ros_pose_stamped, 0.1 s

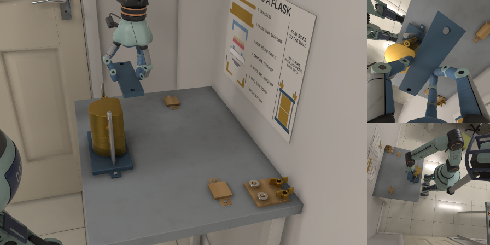R 367 101 191, -6 1 -100, 100 3 -6, 37, tips 0 -43 146, 7 17 140, -7 17 140. Base. Camera 245 -788 605, 24 82 -53, 96 -27 3
pose: {position: {x: 0.3671, y: 0.1005, z: 0.1910}, orientation: {x: -0.696, y: -0.717, z: 0.019, w: 0.025}}
gripper: {position: 0.0366}
thumb: {thumb_x: 0.0000, thumb_y: -0.0427, thumb_z: 0.1462}
index: {index_x: 0.0066, index_y: 0.0168, index_z: 0.1398}
middle: {middle_x: -0.0068, middle_y: 0.0168, middle_z: 0.1397}
base: {forward: 0.0000, left: 0.0000, turn_left: 0.000}

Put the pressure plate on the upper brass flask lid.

pose: {position: {x: 0.3471, y: 0.0888, z: 0.1980}, orientation: {x: -0.699, y: -0.714, z: 0.022, w: 0.030}}
gripper: {position: 0.0215}
thumb: {thumb_x: 0.0000, thumb_y: -0.0089, thumb_z: 0.1345}
index: {index_x: -0.0044, index_y: -0.0024, index_z: 0.1288}
middle: {middle_x: 0.0041, middle_y: -0.0024, middle_z: 0.1284}
